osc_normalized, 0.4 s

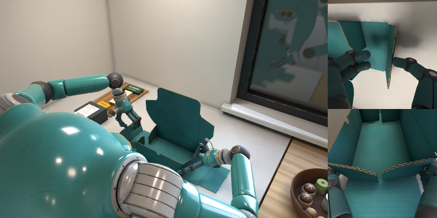R 486 -107 31, 2 84 -55, 100 -3 -1, 126, tips 0 -88 137, 12 82 141, -12 78 143. L 481 201 68, -3 -30 -95, 4 95 -30, 39, tips 0 27 130, 12 -28 131, -12 -29 131. Base. Camera -271 -451 847, 70 44 -56, 53 -85 1

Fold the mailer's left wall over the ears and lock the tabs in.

[0.000, 0.000, 0.000, 0.000, 0.000, 0.000, -1.00, 0.000, 0.000, 0.000, 0.000, 0.000, 0.000, 0.000, 0.000, 0.000, -0.029, 0.182, -0.238, -0.079, 0.007, -0.002, 0.14, 0.000, 0.039, 0.014, 0.000, -0.047, 0.029, 0.000, -0.039, 0.032, 0.000, 0.000, 0.000]
